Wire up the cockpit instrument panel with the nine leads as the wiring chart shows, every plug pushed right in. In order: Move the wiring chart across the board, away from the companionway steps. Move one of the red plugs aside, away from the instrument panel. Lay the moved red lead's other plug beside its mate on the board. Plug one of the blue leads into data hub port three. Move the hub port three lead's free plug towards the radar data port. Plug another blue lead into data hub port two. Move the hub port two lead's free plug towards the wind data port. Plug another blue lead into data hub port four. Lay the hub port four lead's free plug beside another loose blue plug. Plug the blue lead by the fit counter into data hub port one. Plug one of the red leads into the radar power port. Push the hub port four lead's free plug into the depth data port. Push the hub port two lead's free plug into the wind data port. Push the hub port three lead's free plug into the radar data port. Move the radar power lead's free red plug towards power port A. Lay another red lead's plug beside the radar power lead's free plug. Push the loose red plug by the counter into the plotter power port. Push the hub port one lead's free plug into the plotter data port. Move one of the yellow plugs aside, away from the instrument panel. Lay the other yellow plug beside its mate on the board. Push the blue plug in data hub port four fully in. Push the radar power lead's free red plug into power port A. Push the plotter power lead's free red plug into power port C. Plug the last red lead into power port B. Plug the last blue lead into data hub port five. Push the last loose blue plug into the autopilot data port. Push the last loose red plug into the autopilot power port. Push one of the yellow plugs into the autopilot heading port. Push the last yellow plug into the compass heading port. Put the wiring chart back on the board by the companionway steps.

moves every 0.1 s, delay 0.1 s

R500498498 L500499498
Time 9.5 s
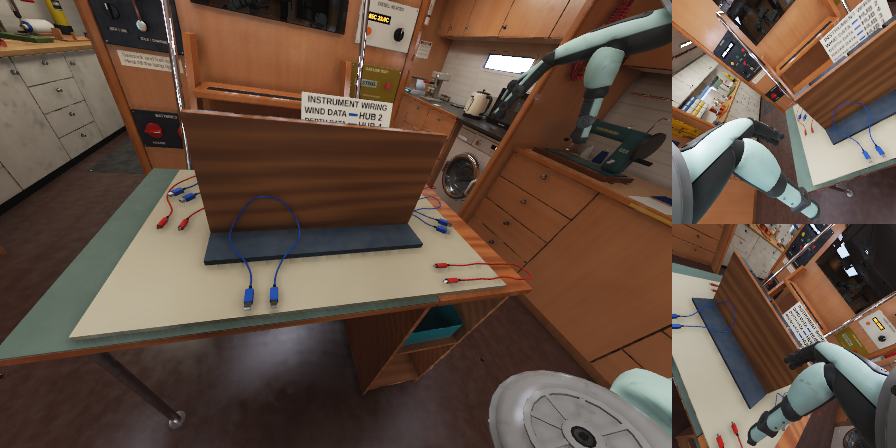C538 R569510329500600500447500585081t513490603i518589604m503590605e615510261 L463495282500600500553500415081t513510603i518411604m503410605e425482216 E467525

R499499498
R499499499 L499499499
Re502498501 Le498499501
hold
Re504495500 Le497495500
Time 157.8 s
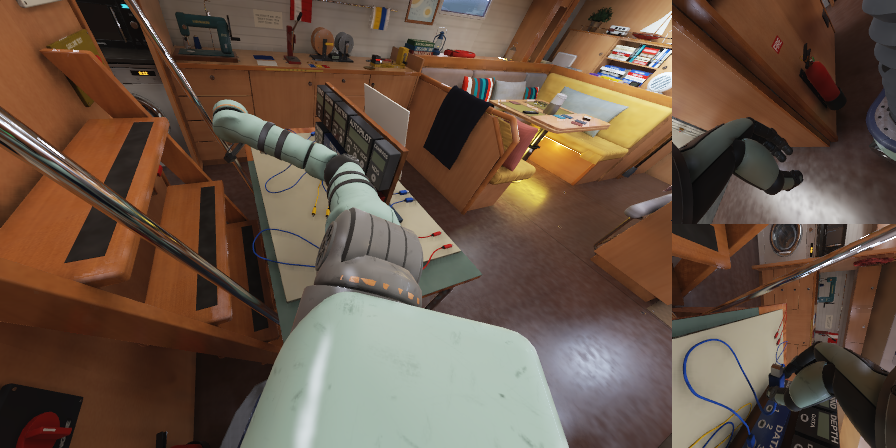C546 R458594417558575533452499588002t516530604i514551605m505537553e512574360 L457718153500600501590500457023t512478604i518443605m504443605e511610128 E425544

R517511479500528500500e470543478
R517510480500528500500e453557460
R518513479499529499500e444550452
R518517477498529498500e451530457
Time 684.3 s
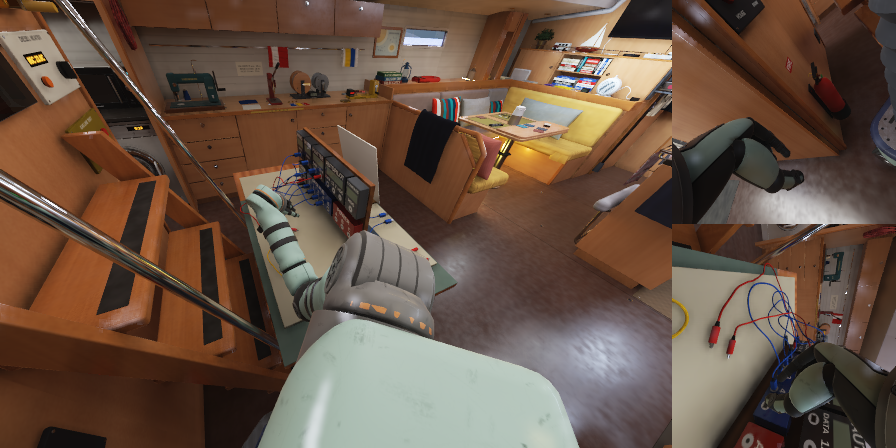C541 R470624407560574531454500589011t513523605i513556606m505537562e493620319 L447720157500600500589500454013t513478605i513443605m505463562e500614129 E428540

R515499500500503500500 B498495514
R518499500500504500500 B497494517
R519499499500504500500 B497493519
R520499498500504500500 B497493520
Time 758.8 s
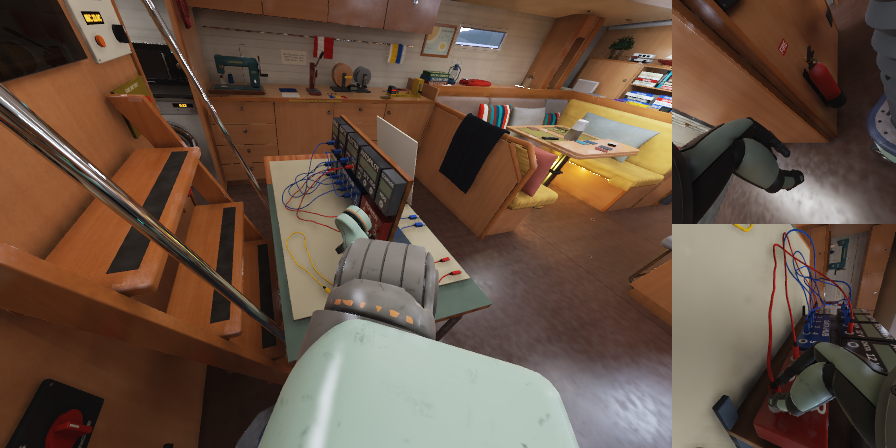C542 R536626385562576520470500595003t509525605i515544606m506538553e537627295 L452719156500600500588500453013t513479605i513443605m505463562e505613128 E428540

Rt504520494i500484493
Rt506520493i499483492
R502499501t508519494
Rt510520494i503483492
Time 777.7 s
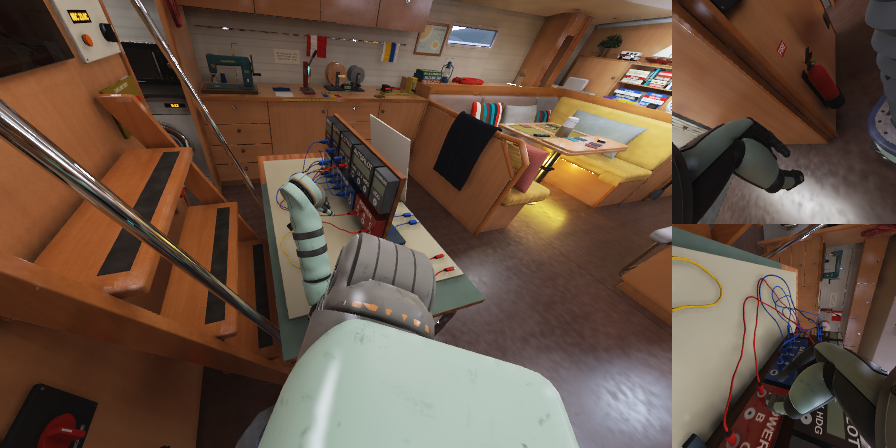C542 R503606386563574522466500594012t512522604i513557605m505536562e506625311 L452719155500600500588500453013t513478605i513443605m505463562e504613128 E428540

R473498506500496501500 B492506481
R471498506500496500500 B491507479
R470498505500495500500e490495507 B491507479
R469498504500495500500e491495507 B491507478
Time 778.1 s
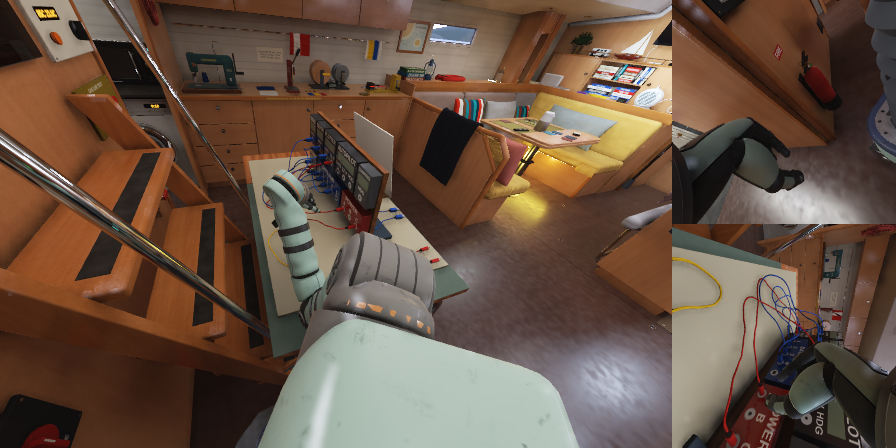C542 R493606388562574525462500593012t512522604i513557605m505536562e502623312 L452719155500600500588500453013t513479605i513443605m505463562e504613127 E428540

R469499505500495501500 B490507478
R468499505500495501500 B490507478
R470499504500496500500 B491506478
R471499503501496500500 B492506479
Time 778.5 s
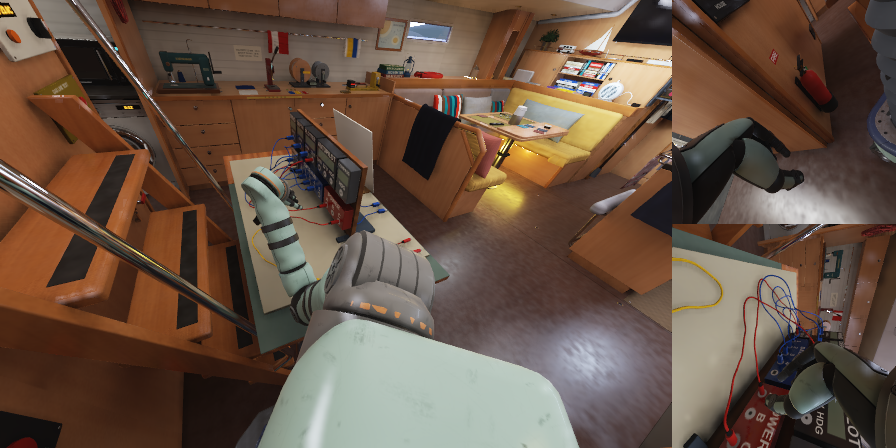C542 R478606391560574529455501589012t512522604i513557605m505536562e495621316 L452719155500600500588500453013t513479605i513443605m505463562e504613128 E428540

R473499502501496501500 B492506481
R476498502500496501500 B492505483
R479498501500496501500 B493505486
R484499501500497500500 B495504488
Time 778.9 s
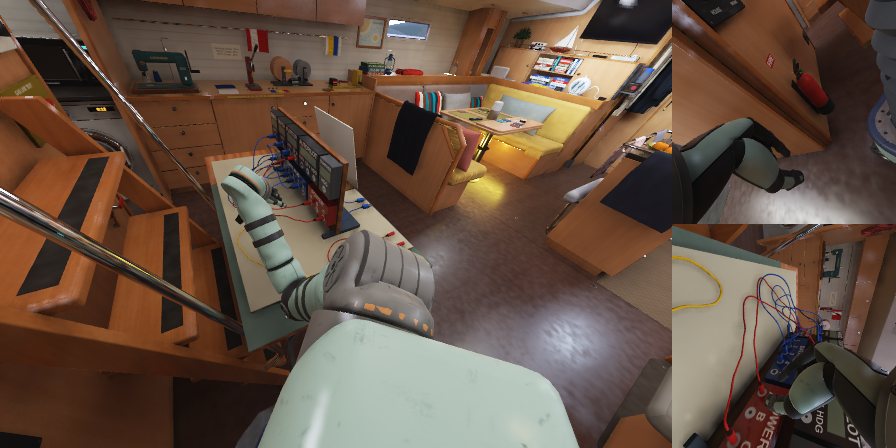C542 R465606392558574533450500587012t512522604i513557605m505536562e490618317 L452719155500600500588500453013t513479605i513443605m505463562e505613128 E428540

R487499500500498500500 B496503490
R491499501 B497502493
R496499501
R497499499500499500500 B500500499
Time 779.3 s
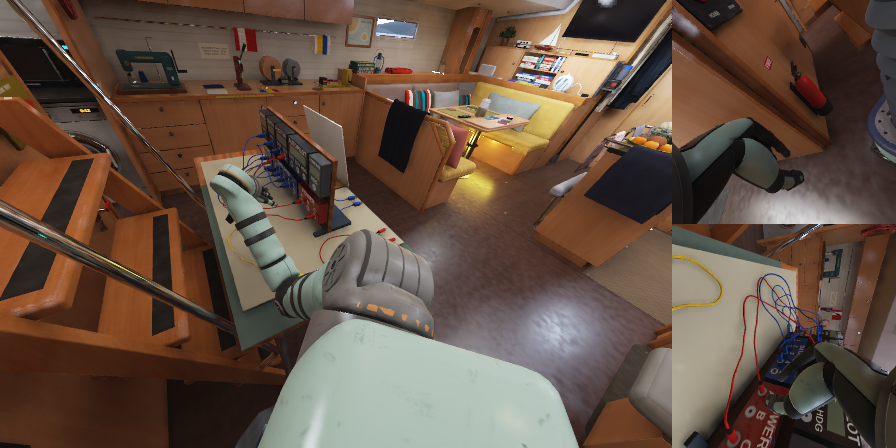C542 R459606393557574535448500585012t512522604i513557605m505536562e487617318 L452719156500600500588500453013t513479605i513443605m505463562e505613128 E428540

R496499498 B501499497
R494499496500498500500 B501498494
R491499493e499500499 B502497491
R489498491500498501500 B503496488
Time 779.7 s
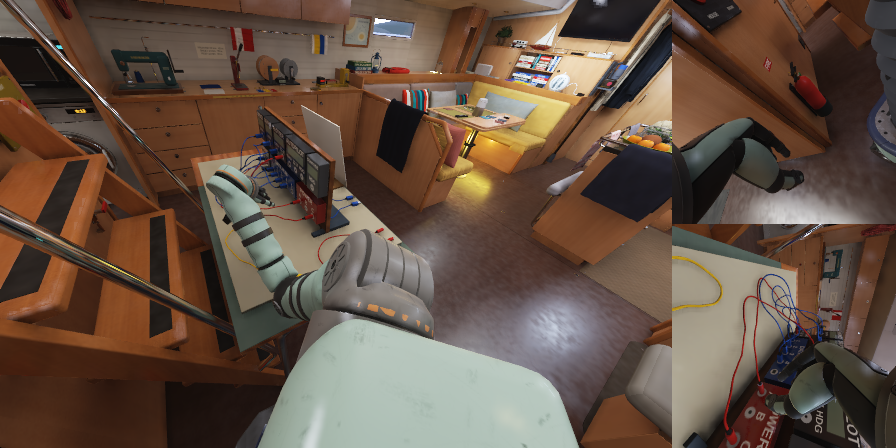C542 R457606392557574536446500584012t512522604i513557605m505536562e487617317 L452719155500600500588500453013t513479605i513443605m505463562e505613128 E428540

R486499490500497501500 B503496486
R483499487500496500500 B503495484
R482498485500496500500 B504494481
R482499484500496500500 B504494480
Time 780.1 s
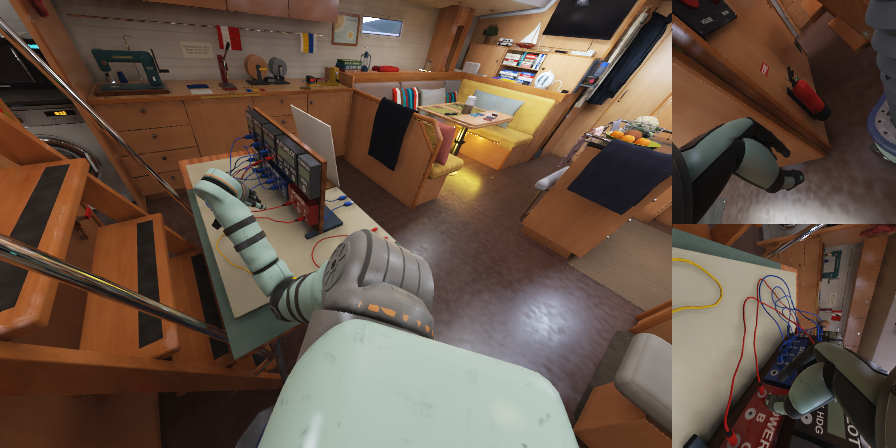C542 R451606387555574539443500582012t512522604i513557605m505536562e485617315 L452719155500600500588500453013t513478605i513443605m505463562e505613128 E428540

R480499483500496500500 B504493479
R480499482499496500500 B505493478
R480499482499495500500 B505493478
R480499481500495500500 B504493478
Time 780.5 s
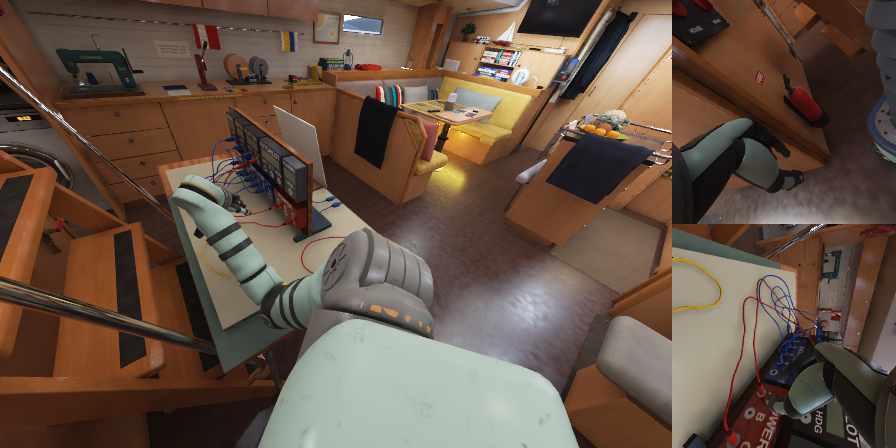C542 R441606379552574542438500578012t512522604i513557605m505536562e480616311 L452719155500600500588500453013t513479605i513443605m505463562e504613128 E428540

R482498481500496500500 B504493478
R484498482500496500500 B504494480
R485499484500496501500 B504494482
R486499484500497501500 B504495483
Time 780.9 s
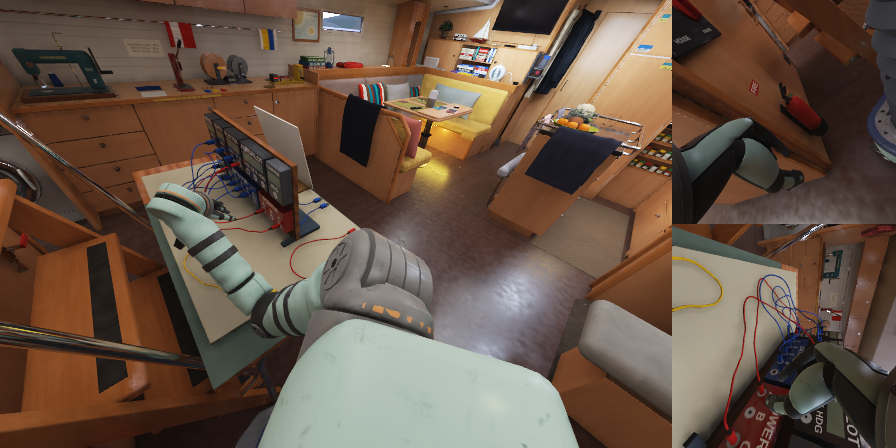C542 R434606372550574545433500574012t512522604i513557605m505536562e478616307 L452719155500600500588500453013t513478605i513443605m505463562e504613129 E428540

R489498487500497500500e496499496 B503496485
R491498489e497499498 B502496488
R494498491500498500500 B502497491
R496498494 B501498494
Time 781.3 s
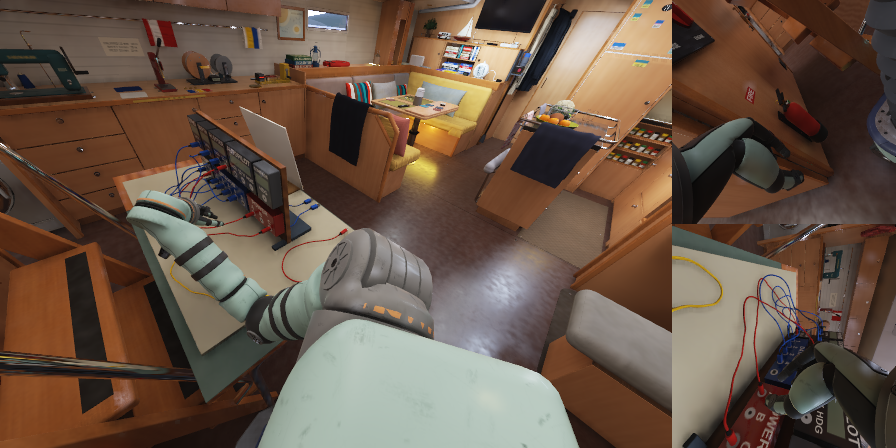C542 R427606366548574547429500571012t512522604i513557605m505536562e476616304 L452719155500600500588500453013t513479605i513443605m505463562e505613128 E428540

B501499497
hold
hold
hold
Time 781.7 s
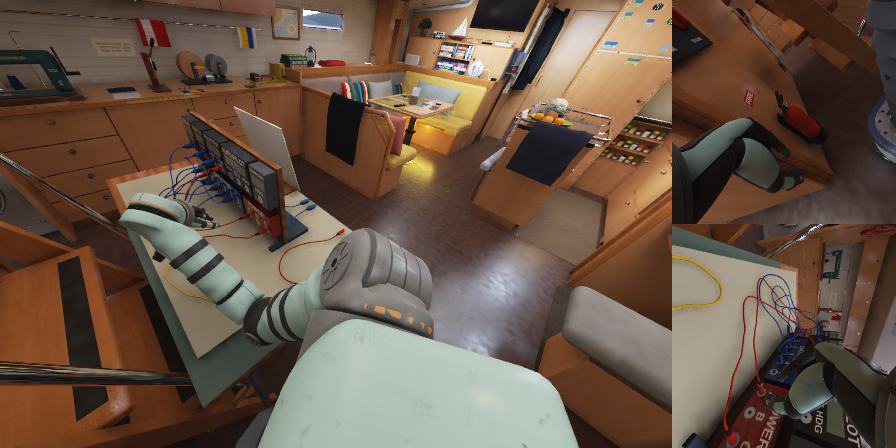C542 R426606364547574548429500570012t512522604i513557605m505536562e475615303 L452719155500600500588500453013t513479605i513443605m505463562e505613128 E428540

hold
R506500496500503500500
R513503492500506500500t501506499i501494499m500500499
R521506486500510500500t500501500i499499500m499500500
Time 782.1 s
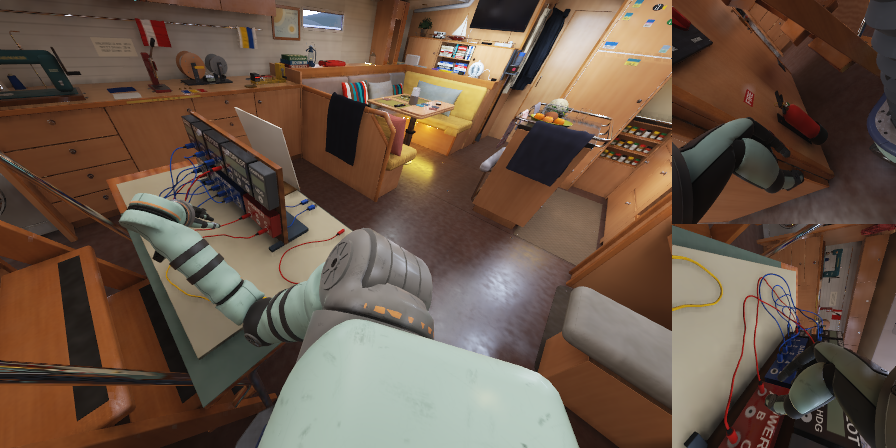C542 R427606363548574547430500571012t512522604i513557605m505536562e475616302 L452719155500600500588500453013t513478605i513443605m505463562e505613128 E428540

R527509481500515500500t501507499i501493499m500500499
R532511478500517500500t500498500i499501500m500500501e513510482
R536511479500517500500t500498501e519511490
R540512485500515500500i499503501e524512496
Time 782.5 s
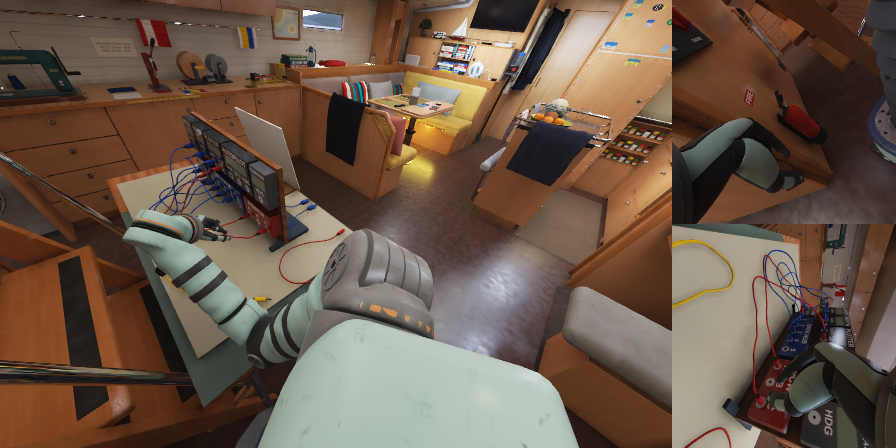C542 R438611355556574537445500584005t513526604i514552605m505536562e479620294 L452719156500600500589500453013t513479605i513443605m505463562e505613128 E428540

R544514492499514500500e528513499
R548514500499511499500e532513499
R550514506500509499500e535512498
R550513511500506500500
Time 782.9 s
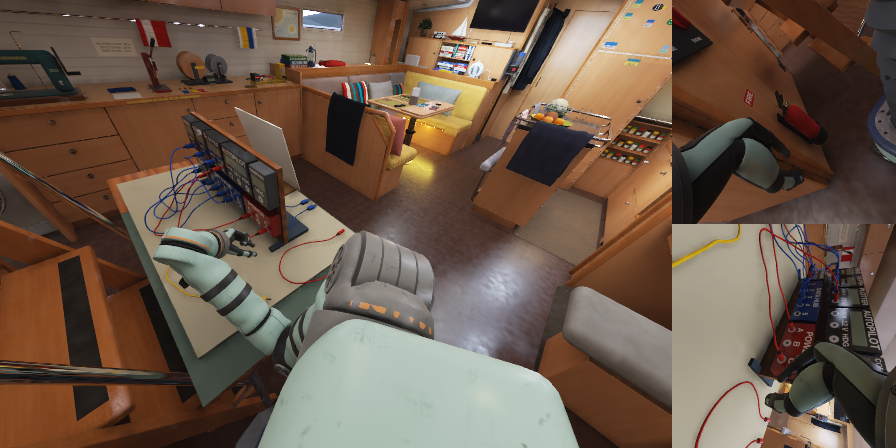C542 R457617351562575525462500593010t513523605i513555606m505536563e492626293 L452719156500600500588500453013t513479605i513443605m505463562e505613128 E428540

R549511515
R546508522500499499500
R543506530500495499500e545502518
R540504534500493500500e549498523
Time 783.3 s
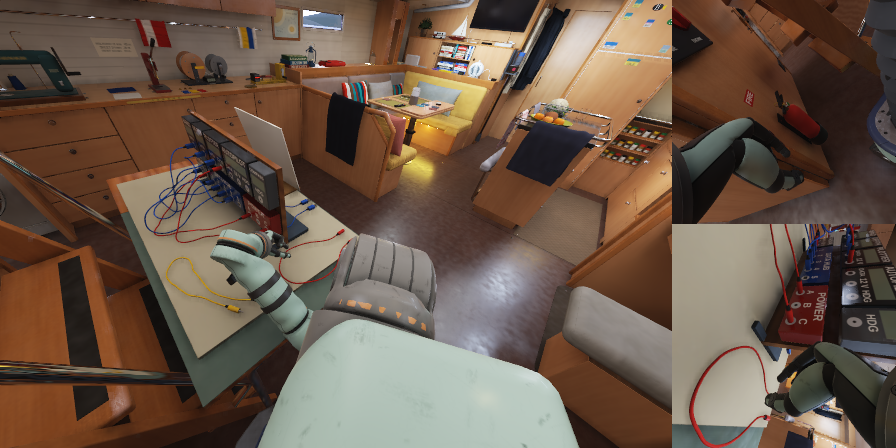C542 R478622358563574523466500594010t513523605i513555606m505536563e510629294 L452719156500600500588500453013t513479605i513443605m505463562e505613128 E428540

R540502536500491500500
R540502537500490500500
R538503537500489500500
R535504539500486500500e562475522
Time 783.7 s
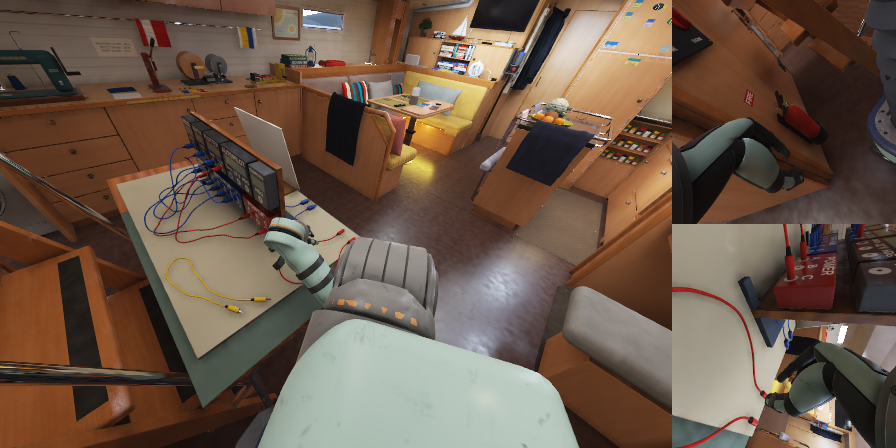C542 R495624373560574530454500589010t513523605i513555606m505536563e532627304 L452719155500600500588500453013t513479605i513443605m505463562e504613128 E428540

R532504541501484500500e564467522
R530505541501484501500e557463518
R528507539500484501500
R523511532500487501500
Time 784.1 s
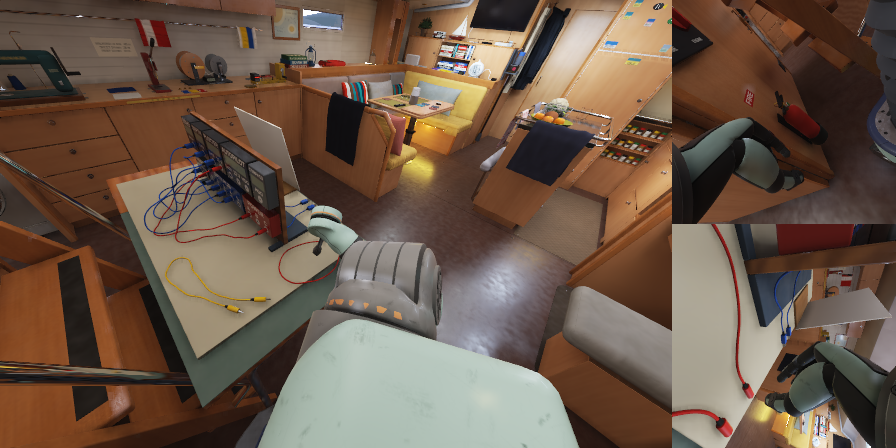C542 R509627391552574543436500577010t513523605i513555606m505536563e557614313 L451719155500600500588500453013t513479605i513443605m505463562e504612128 E428540

R516515523500492501500
R509515513500496500500
R504512505
R501506501
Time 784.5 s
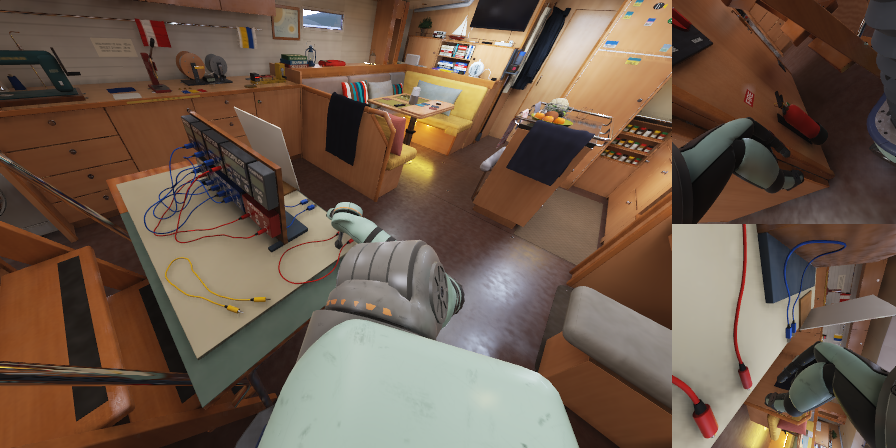C542 R517632402545575549427500568010t513523605i513555606m505536563e567605315 L451719155500600500588500453013t513479605i513443605m505463562e504613128 E428540

hold
hold
hold
hold
R499502498501500501500
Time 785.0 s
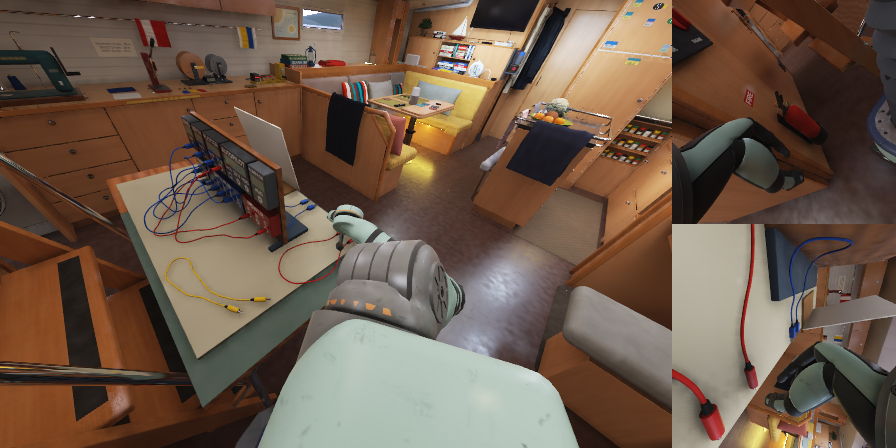C542 R518635403545574549426500567010t513523605i513555606m505536563e567605315 L451719155500600500588500453013t513478605i513443605m505463562e504613128 E428540

R498506497502501502500
R497510495502502502500
R496512494502502502500
R497513495502502501500
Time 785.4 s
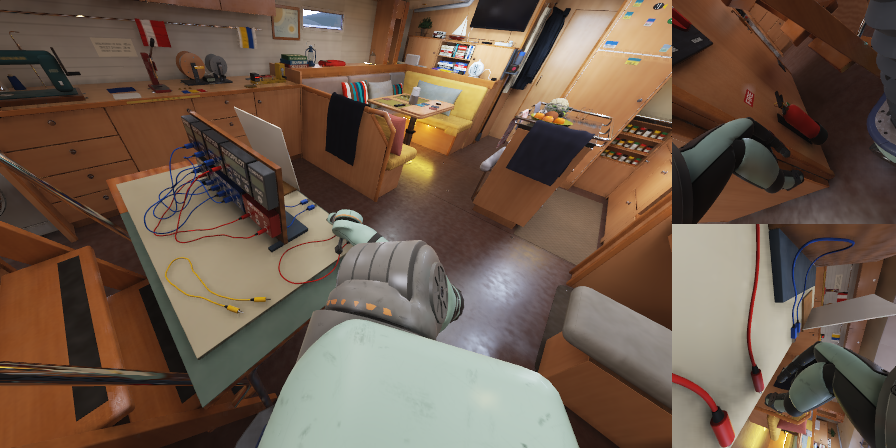C542 R517637402544574550427498568010t513523605i513555606m505536563e566608312 L451719155500600500588500453013t513478605i513443605m505463562e504613128 E428540

R498511497501501501500
R499507499
R500505500
hold
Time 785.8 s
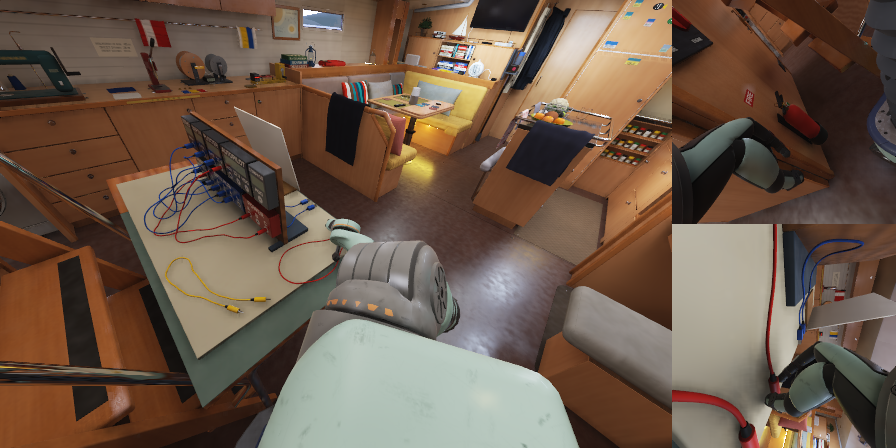C542 R516643400544574551428495570010t513523605i513555606m505536563e564611309 L452719155500600500588500453013t513479605i513443605m505463562e504613128 E428540

hold
hold
Rt502506500i501494500
hold
Ri501493500
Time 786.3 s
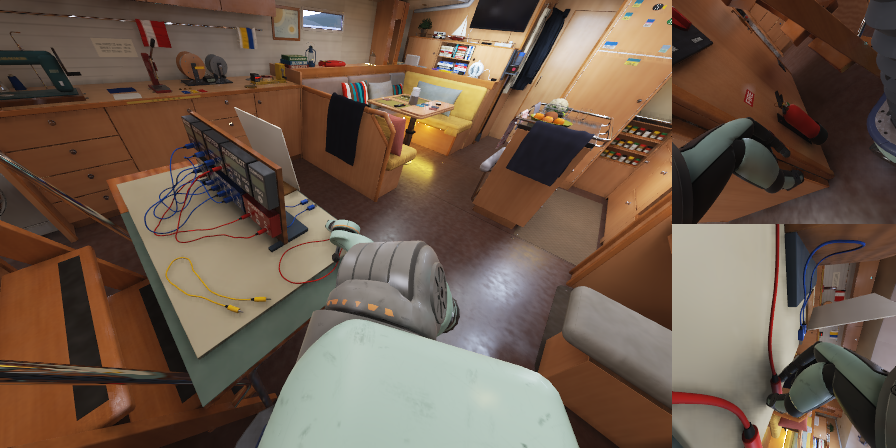C542 R516643400544574551428495570009t511524605i513554606m505536563e564611310 L452719156500600500588500453013t513479605i513443605m505463562e504613129 E428540

Rt502507500i501493500
Rt502507499i501492499
Rt502503499i501495498
Rt502507497i501492496m500500498
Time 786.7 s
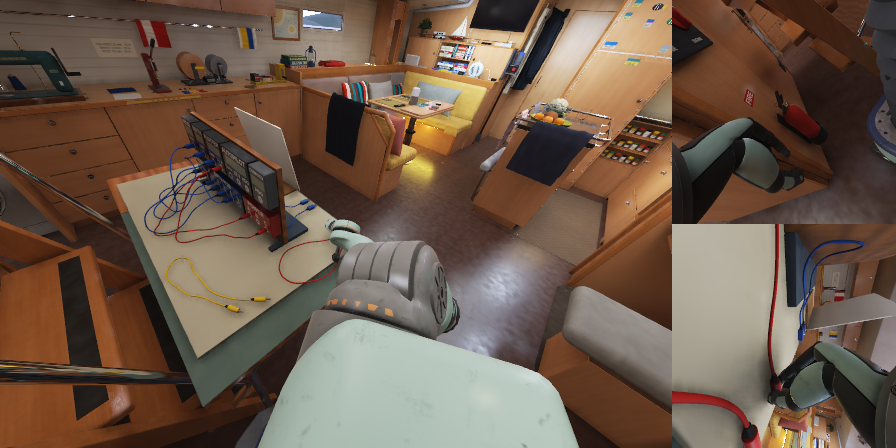C542 R516643400544574551428494570003t511527605i513550607m505536563e564611310 L452719156500600500588500453013t513479605i513443605m505463562e504613129 E428540

Rt503511496i502488495m500500497
Rt503513496i502487495
Ri502488496m500500497
Rm500500497
